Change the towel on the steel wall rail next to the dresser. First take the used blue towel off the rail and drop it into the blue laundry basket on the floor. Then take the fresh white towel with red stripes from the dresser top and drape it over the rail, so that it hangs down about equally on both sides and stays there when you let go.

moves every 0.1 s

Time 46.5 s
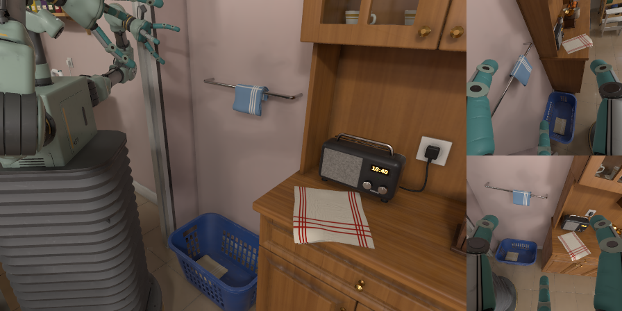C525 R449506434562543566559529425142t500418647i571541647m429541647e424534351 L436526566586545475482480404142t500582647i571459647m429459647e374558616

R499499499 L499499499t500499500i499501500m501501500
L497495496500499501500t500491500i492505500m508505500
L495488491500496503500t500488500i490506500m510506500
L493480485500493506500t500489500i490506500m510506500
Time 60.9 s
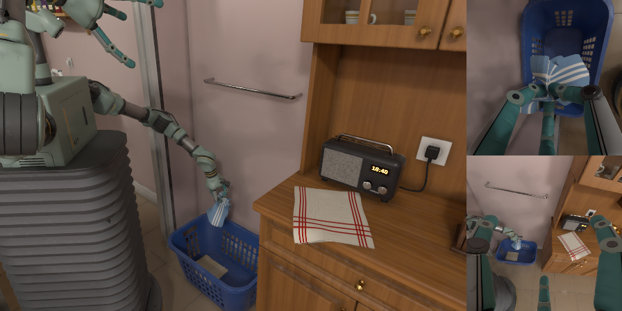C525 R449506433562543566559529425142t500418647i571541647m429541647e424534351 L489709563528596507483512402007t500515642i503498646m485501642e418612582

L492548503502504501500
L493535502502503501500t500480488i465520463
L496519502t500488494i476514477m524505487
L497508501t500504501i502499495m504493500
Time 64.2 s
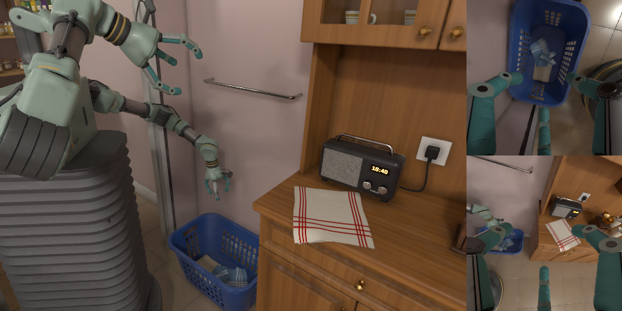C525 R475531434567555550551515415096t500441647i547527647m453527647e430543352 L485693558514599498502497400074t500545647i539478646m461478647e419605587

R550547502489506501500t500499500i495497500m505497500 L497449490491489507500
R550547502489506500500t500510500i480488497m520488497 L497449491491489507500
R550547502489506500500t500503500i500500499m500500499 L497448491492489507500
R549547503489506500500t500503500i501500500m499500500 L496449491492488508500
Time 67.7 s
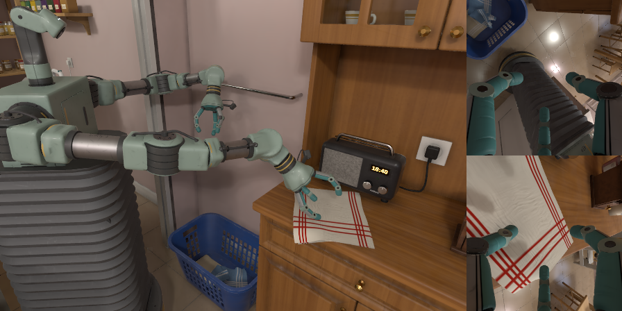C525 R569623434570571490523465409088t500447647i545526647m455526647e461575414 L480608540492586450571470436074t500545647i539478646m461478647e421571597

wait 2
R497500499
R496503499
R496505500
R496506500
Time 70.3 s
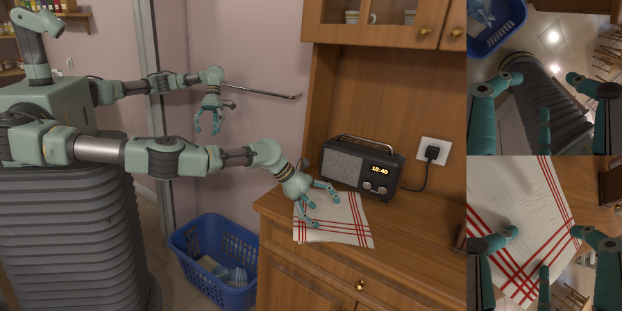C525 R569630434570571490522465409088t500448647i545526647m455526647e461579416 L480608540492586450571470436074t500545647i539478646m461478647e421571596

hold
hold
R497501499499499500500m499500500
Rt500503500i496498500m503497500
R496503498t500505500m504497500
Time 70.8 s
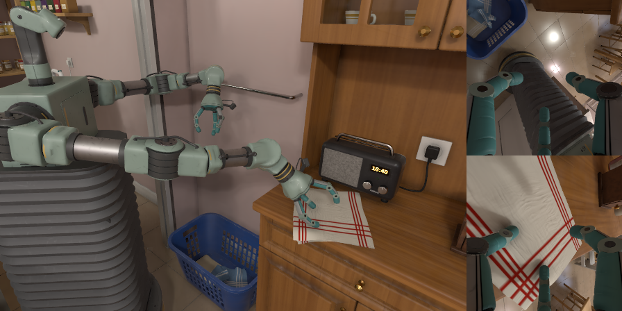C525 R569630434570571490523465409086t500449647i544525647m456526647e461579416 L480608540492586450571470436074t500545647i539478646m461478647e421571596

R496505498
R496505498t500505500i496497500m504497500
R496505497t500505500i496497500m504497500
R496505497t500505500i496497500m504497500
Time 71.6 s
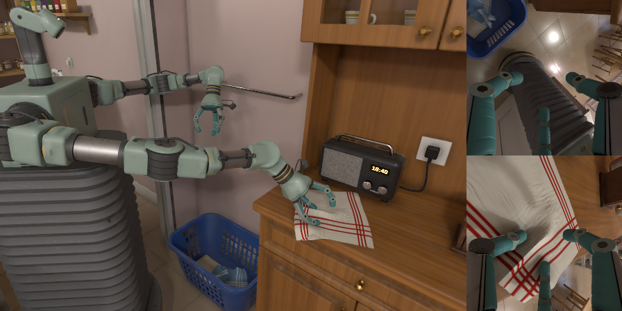C525 R568632435570570491523465409063t500462646i534520647m466522646e461580416 L480608540492586450571470436074t500545647i539478646m461478647e421571596

R496504497t500504501i496497500
R495504497t500504501i496497500m503496500
R495504497t500504500i496497500m504496500
R496504497t500504500i495497500
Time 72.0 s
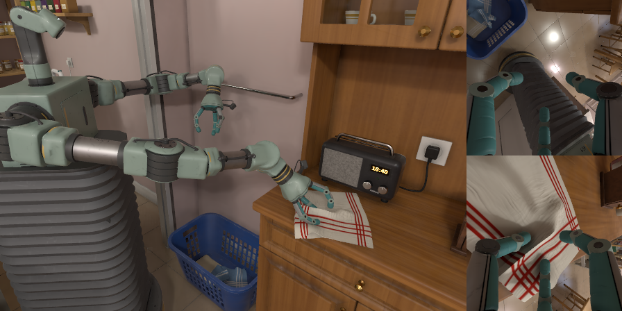C525 R568632435570570491523465409052t500469646i530517647m470519646e461580415 L480608540492586450571470436074t500545647i539478646m461478647e421571596

R496504498t500504500i495498500m503496500
R496504498t500504501i495498500m503496500
R496504498t500503501i495497500m503496500
R496504497t500503501i496497500m503496500
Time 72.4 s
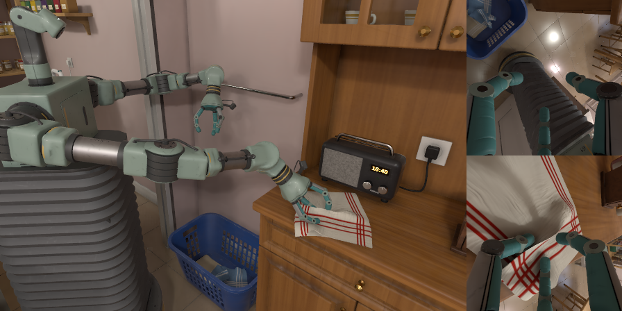C525 R568633435570570490523465409040t500475646i524514647m475516646e461580415 L480608540492586450571470436074t500545647i539478646m461478647e421571596

R496504497t500504500i496497500m503496500
R496504497t500504500i495497500m503496500
R496504498t500504501m503497501
Rt500503501i495497500m502496501
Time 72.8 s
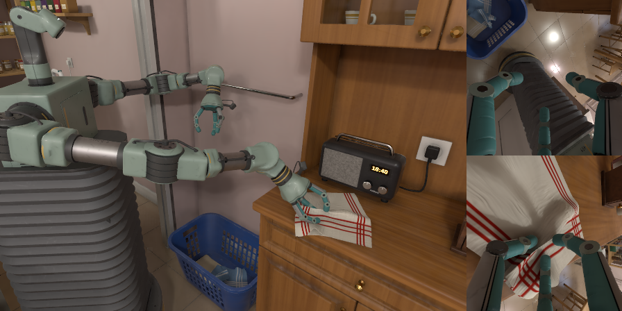C525 R567633435570570490523464409030t500480646i520511647m479515647e461581414 L480608540492586450571470436074t500545647i539478646m461478647e421571596

R496504498t500504501i495497500m503496501
Rt500505500i495497500m504495500
R497505498t500505500i495497500m505494500
R497505498t500506500i495497500m505493499
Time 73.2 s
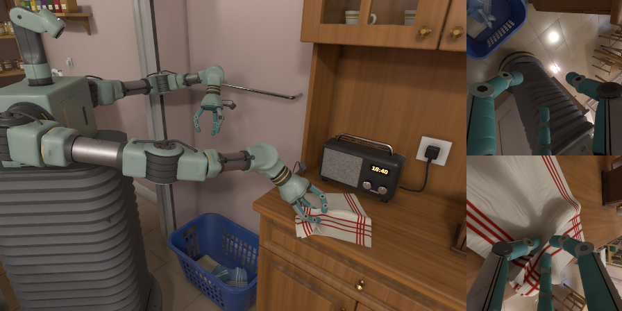C525 R567633435570570490523464410021t500484647i515508647m482514648e461581414 L480608540492586450571470436074t500545647i539478646m461478647e421571596

R496505498t500505500i495497500m505493499
Rt500506500i494497500m505493499
Rt500506500i494496499m504494499
R496505497t500506499i493495498m505494499
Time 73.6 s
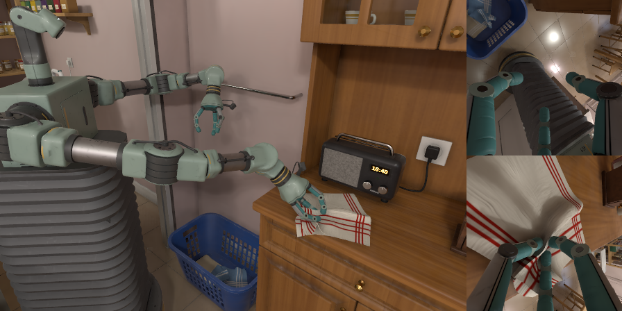C525 R567634435571570490523464409012t500489648i512508649m486511648e461581413 L480608540492586450571470436074t500545647i539478646m461478647e421571596

Rt500501499i494496498m505493499
R496505497i497497498m505493499
R496506497i497497498m506493499
Rm506493499
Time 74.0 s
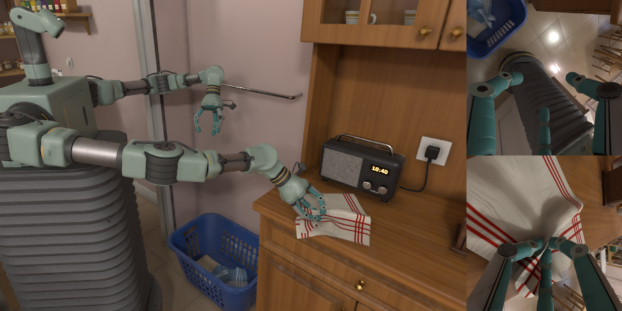C525 R567634435571570490523464409009t500489647i511508648m490509648e461581413 L480608540492586450571470436074t500545647i539478646m461478647e421571596

R496504498m506493498
R495498497m507493498
R494491497t500503499i493495496m506493496
R493482498t500510495i484489490m515488489
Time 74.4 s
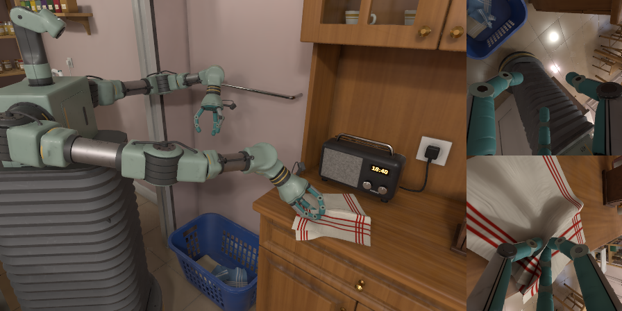C525 R566633434570571490523464409005t500488647i509507647m494506648e461581412 L480608540492586450571470436074t500545647i539478646m461478647e421571596

R493474499t500518490i476485483m522484482
R493469500t500521488i477485482m523484480
R493468499
R493471499
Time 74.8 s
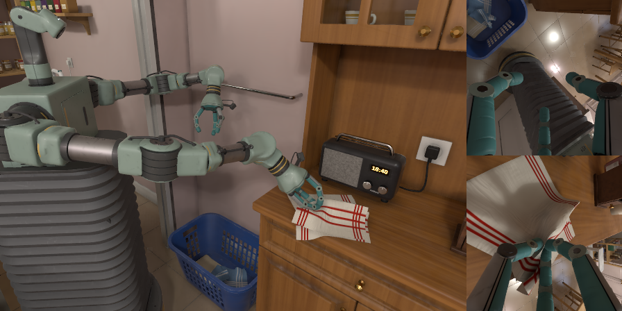C525 R565624435570571490523464410001t500489647i506505646m496506646e461575407 L480608540492586450571470436074t500545647i539478646m461478647e421571597

R494476500
R495484499
hold
hold
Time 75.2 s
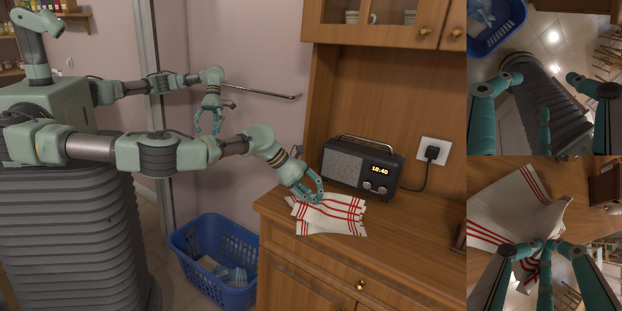C525 R564619435570571490523464410001t500489647i506505646m496506646e461572405 L480608540492586450571470436074t500545647i539478646m461478647e421571597

R498498499
hold
hold
hold
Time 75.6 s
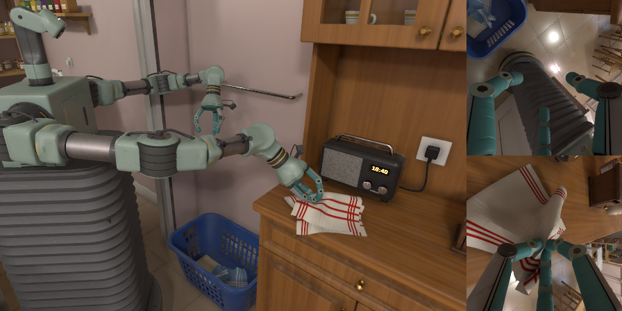C525 R564619435570571490523464410001t500489647i506505646m496506646e461571405 L480608540492586450571470436074t500545647i539478646m461478647e421571597

hold
hold
hold
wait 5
R496492501500499499500 L499490499499499501500
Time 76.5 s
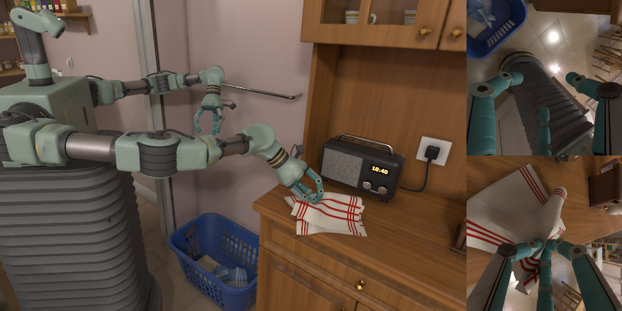C525 R564619435570571490523464410001t500489647i506505646m496506646e461571405 L480608540492586450571470436074t500545647i539478646m461478647e421571596

R493486503500498499500 L498482499498497502500
R489475505500496498500 L498473498497496502500
R486468506501494498500 L498470498497495502500
R483459508501492497500 L498467498497495503500
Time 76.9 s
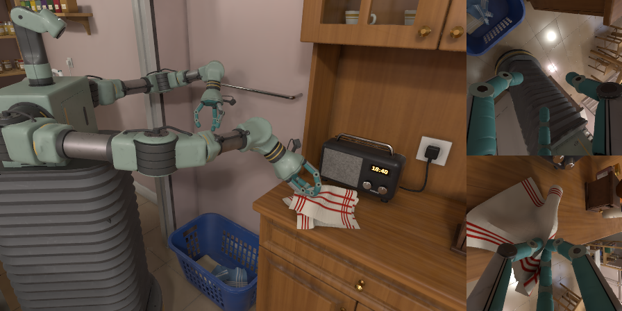C525 R562614437572569493526464410001t500489647i506505646m496506646e460568401 L480601540492585448574470440074t500545647i539478646m461478647e421569597

R480454510501490497500 L498466498497495503500
R478449512500489497500 L498466498497495503500
R477448512500488497500 L499466498496495503500
R476448513500488497500 L498466499496495503500
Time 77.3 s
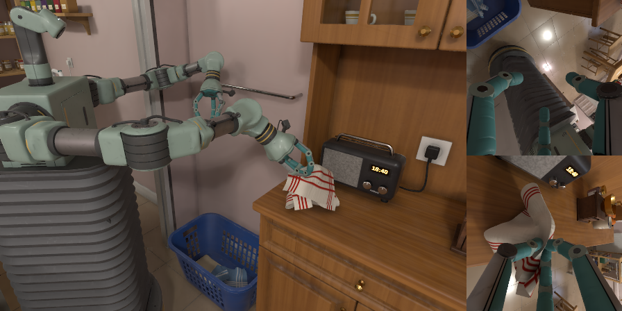C525 R555598441574567501535463414001t500489647i506505646m496506646e458560393 L480591540492583444578470445074t500545647i539478646m461478647e421565596

R474449515500487497500 L498467498496495503500
R471452517500486496500e493483484 L498466498497495503500
R468454519500485495500 L499467498497495503500
R465458521501483495500 L498466498497495503500
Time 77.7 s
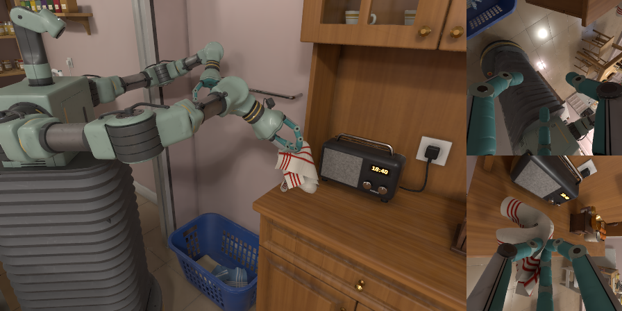C525 R547583447576564513546461420001t500489647i506505646m496506646e455553386 L480580540493580440582471451074t500545647i539478646m461478647e422560596

R462462523501482495500 L498467498496494503500
R458467525501480495500 L498466498496495503500
R455472528500479494500 L498466499496495503500
R453478529500478493500 L498466499496495503500
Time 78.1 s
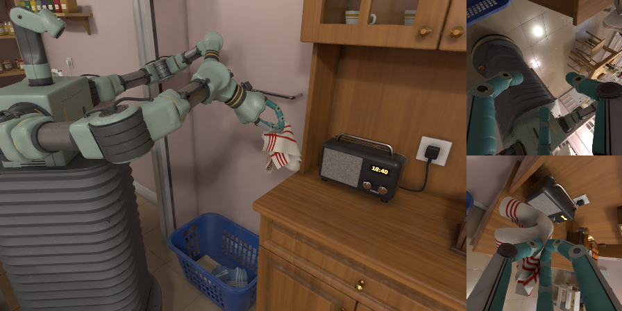C525 R534571455575559529559458431001t500489647i506505646m496506646e452549379 L479569539494577436586472457074t500545647i539478646m461478647e423556594

R452483531500477493500 L498467498496495503500
R451487531501477493500 L498467498497495503500
R451491532501477494500 L498467498497495503500
R450493532501477494500 L498467496497494504500
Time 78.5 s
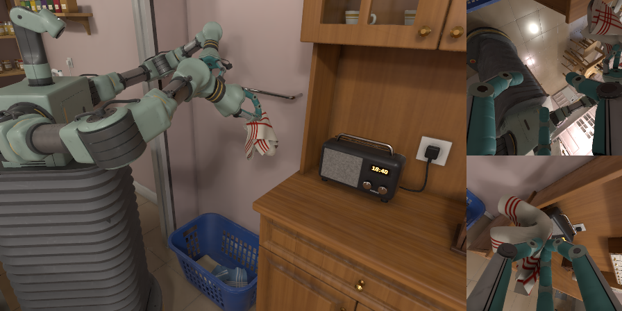C525 R519567466570553548571453448001t500489647i506505646m496506646e449549374 L479559539495574433589473463074t500545647i539478646m461478647e423551593

R450494532500476493500 L498468493496494504500
R450494532500476493500 L498474487496494503500
R450494532500477493500 L497482481496495503500
R451494533501477494500 L497493477
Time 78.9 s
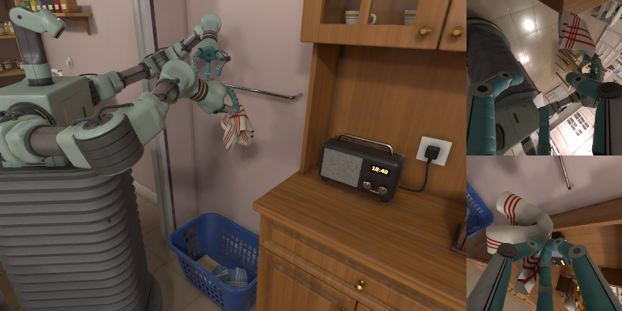C525 R503565477559548565579448467001t500489647i506505646m496506646e449551373 L479550536496571430592475470074t500545647i539478646m461478647e424547591

R451494533501477494500 L497501476498498502500
R452495532501477494500 L498507477
R454495530500478493500 L498509480
R459495527500480494500 L498507486
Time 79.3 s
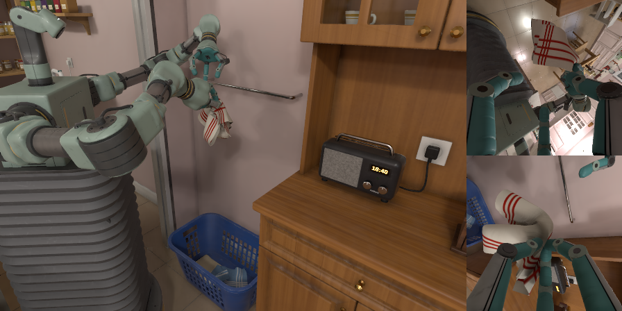C525 R487563488544544578580442487001t500489647i506505646m496506646e450553374 L479552529496570429593477472074t500545647i539478646m461478647e426551590

R464495523500483495500
R471496519500487496500
R478497513500490497500
R487497508
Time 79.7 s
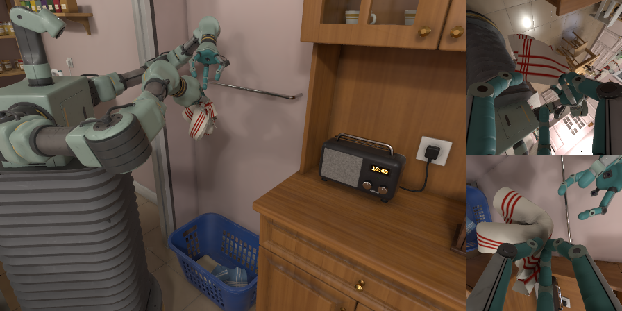C525 R477562495533542584578438500001t500489647i506505646m496506646e451552377 L479553527496570428593477473074t500545647i539478646m461478647e427552590

R493498503
R497498500501499500500
hold
hold
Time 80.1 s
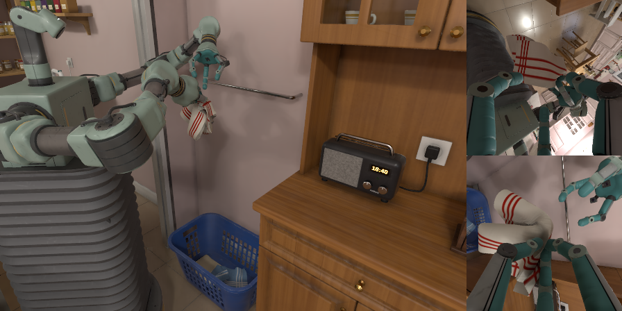C525 R475562496531542586578437502001t500489647i506505646m496506646e452553377 L479553527496570428593477473074t500545647i539478646m461478647e427552590

hold
hold
hold
R497498499
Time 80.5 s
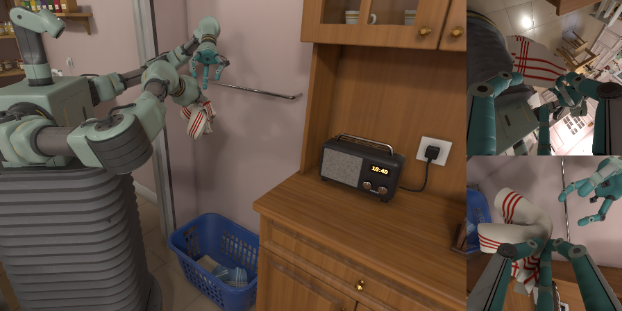C525 R475562496531541586578438502001t500489647i506505646m496506646e452553377 L479553527496570428593477473074t500545647i539478646m461478647e427552590

hold
hold
hold
hold
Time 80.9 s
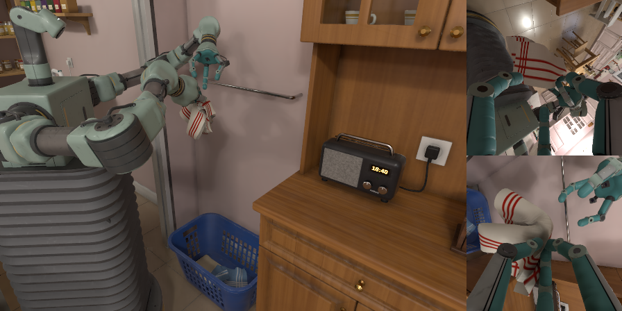C525 R475562496531541586578438502001t500489647i506505646m496506646e452553377 L479553527496570428593477473074t500545647i539478646m461478647e427552590

hold
hold
hold
hold
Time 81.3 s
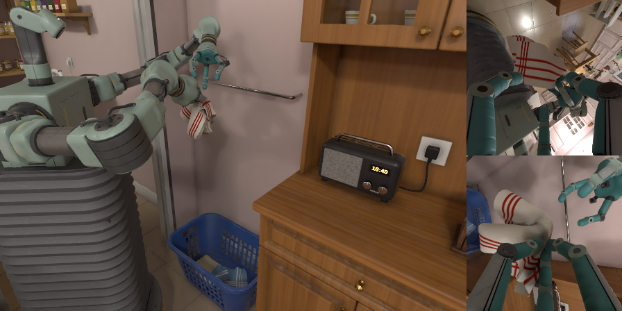C525 R475562496531541586578438502001t500489647i506505646m496506646e452553377 L479553527496570428593477473074t500545647i539478646m461478647e427552590

hold
hold
hold
hold
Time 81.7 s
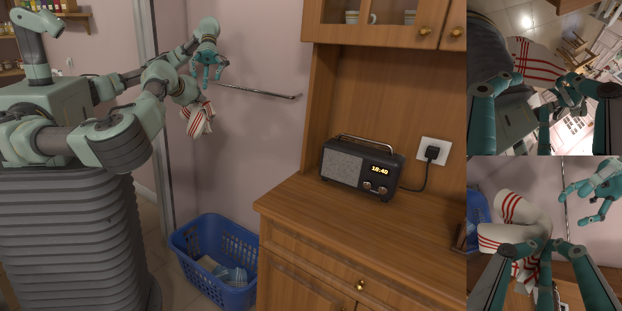C525 R475562496531541586578438502001t500489647i506505646m496506646e452553377 L479553527496570428593477473074t500545647i539478646m461478647e427552590

hold
hold
hold
hold
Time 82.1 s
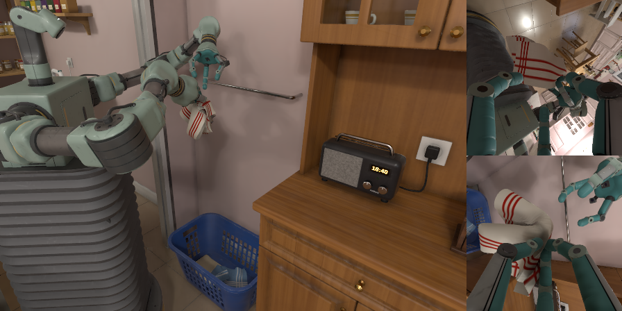C525 R475562496531541586578438502001t500489647i506505646m496506646e452553377 L479553527496570428593477473074t500545647i539478646m461478647e427552590

hold
hold
R499497499496502502500
R499496499492504504500
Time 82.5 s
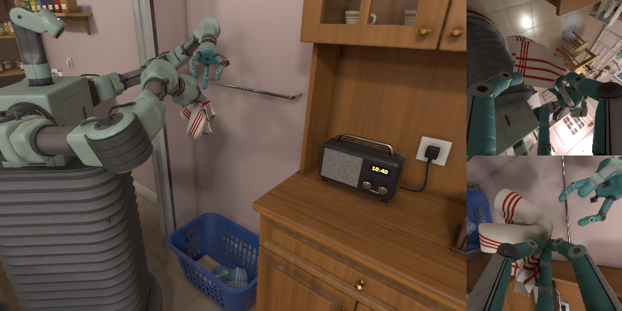C525 R475562496531543585579438503001t500489647i506505646m496506646e452552378 L479553527496570428593477473074t500545647i539478646m461478647e427552590

R499494500487506506500
R499494500483507508500 L498499499
R500493500481508509500
R500492500480509509500
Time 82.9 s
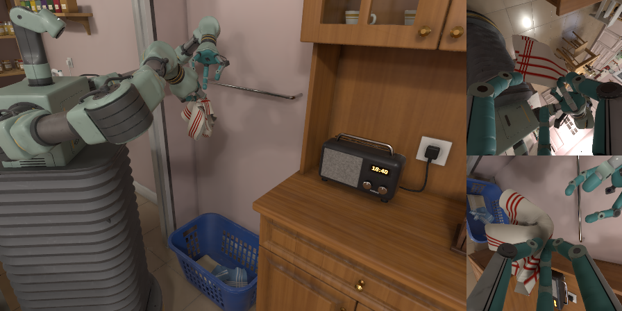C525 R475561496533560573584446507001t500489647i506505646m496506646e451540383 L479553527496570428593477473074t500545647i539478646m461478647e427552590

R499492500480509510500
R499492499480509510500
R499493499480509510500
R500493499480509509500
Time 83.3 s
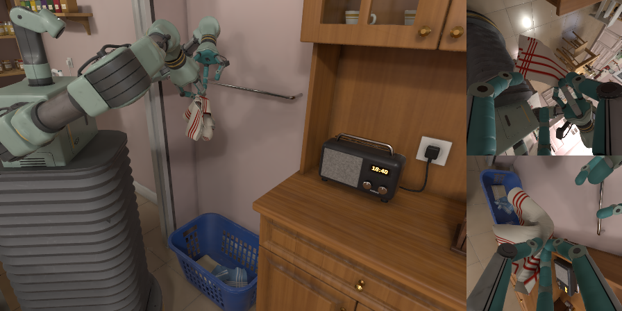C525 R476560496532576556590456509001t500489647i506505646m496506646e449527394 L479553527496570428593477473074t500545647i539478646m461478647e427552590

R500493500480509509500
R500493500480509509500m522484481
R500493500480510510500
R500493500480509509500
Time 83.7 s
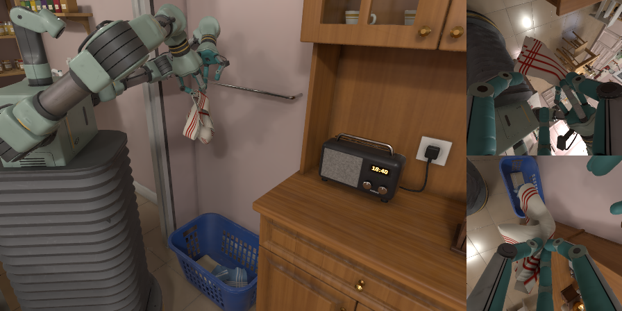C525 R476558495527590534594468508001t500489647i506505646m496505646e446516407 L479553527496570428593477473074t500545647i539478646m461478647e427552590

R500493500483508508500
R499494499486506506500
R499496499492504504500
R499497498
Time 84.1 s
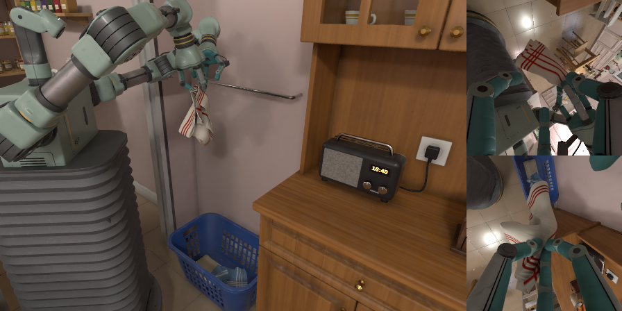C525 R476557495522596516597477505001t500489647i506505646m496505646e443510418 L479553527496570428593477473074t500545647i539478646m461478647e427552590

hold
hold
hold
hold
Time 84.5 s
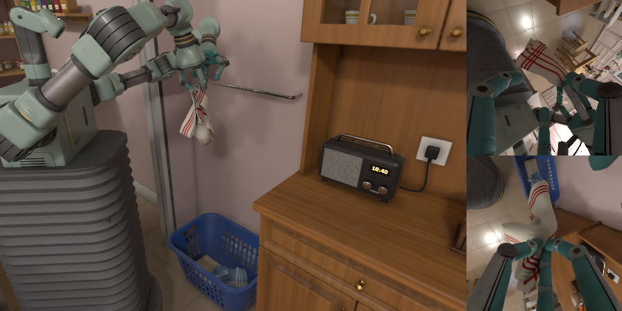C525 R476557495521596515597478505001t500489647i506505646m496505646e442510419 L479553527496570428593477472074t500545647i539478646m461478647e427552590

hold
hold
hold
hold
